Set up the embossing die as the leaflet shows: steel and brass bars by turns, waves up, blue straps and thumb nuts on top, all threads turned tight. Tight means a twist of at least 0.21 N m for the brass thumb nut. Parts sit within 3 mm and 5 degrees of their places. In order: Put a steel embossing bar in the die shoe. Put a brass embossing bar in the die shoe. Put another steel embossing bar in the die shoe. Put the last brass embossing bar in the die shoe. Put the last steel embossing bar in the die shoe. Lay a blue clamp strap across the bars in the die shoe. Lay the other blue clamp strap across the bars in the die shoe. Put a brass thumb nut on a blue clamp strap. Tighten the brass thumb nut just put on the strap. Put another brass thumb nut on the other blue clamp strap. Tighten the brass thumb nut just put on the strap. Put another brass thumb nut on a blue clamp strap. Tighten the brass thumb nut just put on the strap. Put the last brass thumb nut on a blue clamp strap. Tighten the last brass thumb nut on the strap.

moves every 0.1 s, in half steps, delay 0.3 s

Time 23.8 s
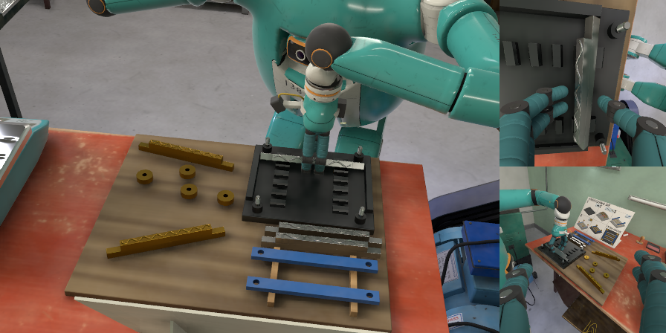C539 R469599534542532415417476450126t500425646i512574647m488574647e419650599 L534665469501599512512488599036t500527645i512474646m488474647e605619442

L498502500519500498500t500500501m500501501
L500500502513500498500t500497500i500502500m500502500
L502500500506500499500t500492498i500506498m500506498
Lt500499500i500501500m500501500
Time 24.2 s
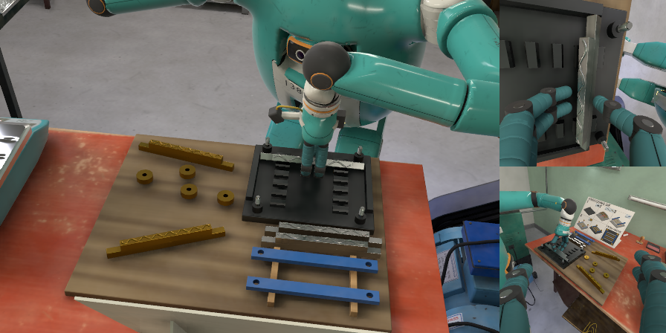C539 R469599534542532415417476450126t500425646i512574647m488574647e419650599 L534666468504596528512472595026t500522645i512479646m488479646e606622443

L500500500t500502501i500499501
hold
hold
L500500500500498500500
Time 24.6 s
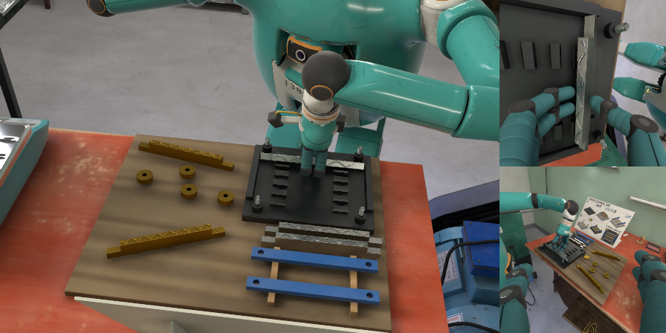C539 R469599534542532415417476450126t500425646i512574647m488574647e419650599 L534666468504594534512466593017t500517644i512482645m488483645e606623443

L500500500502498500500t500497500i500504500m500503500
Lt500496500i500505500m500504500
Lt500496500i500506500
Lt500496500i500506499m500504500
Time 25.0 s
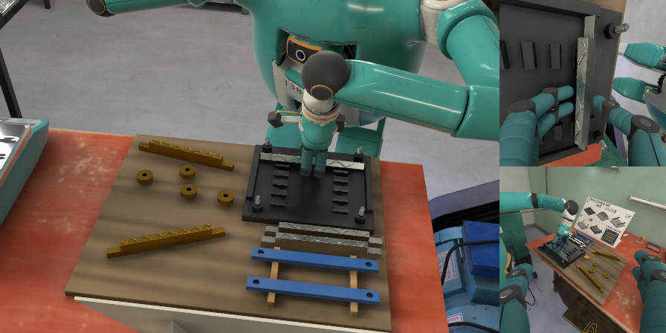C539 R469599534542532415417476450126t500425646i512574647m488574647e419650599 L534666468504594534511466593023t500520645i512480647m488481646e606623443

Lt500496500i500501499m500504500
Lt500496500m500499500
Lt500499500i500502500m500501500
Lt500495498i500507498m500505498
